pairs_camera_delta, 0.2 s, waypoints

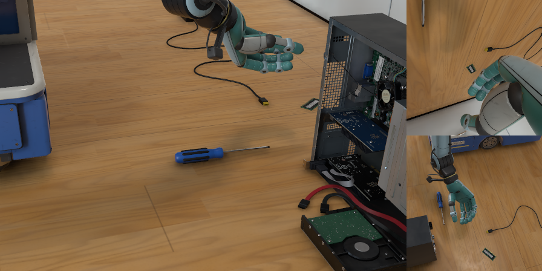R 171 -159 1134, 97 12 19, -22 33 92, 36, tips 18 29 148, 25 83 149, 5 83 149, -15 83 145, -33 85 130. Camera 573, 3 -88 -47

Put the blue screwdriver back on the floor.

position x=+0 y=+26 z=-55 rotation rx=-7.3 ry=+4.7 rz=+10.9 grip=-1 thumb thumb_x=+0 thumb_y=+0 thumb_z=+0 little little_x=+0 little_y=+0 little_z=+0
